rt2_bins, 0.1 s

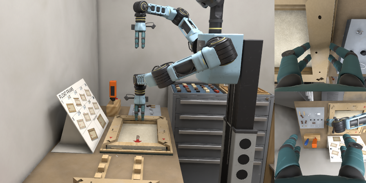R 431 -245 433, 0 0 -100, 0 100 0, 112, tips 19 -66 131, 19 66 131, -19 66 131, -19 -66 131. L 422 -128 27, -1 0 -100, -1 -100 0, 43, tips 18 28 130, 19 -31 131, -19 -31 131, -19 28 131. Base. Camera 365 1299 503, 5 -97 -22, -100 -5 1

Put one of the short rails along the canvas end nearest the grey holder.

0 128 128 128 128 128 128 0 128 128 128 128 128 128 128 128 128 128 128 128 128 128 127 128 128 128 191 128 128 128 128 128 128 128 128 128 128 128 128 128 128 128
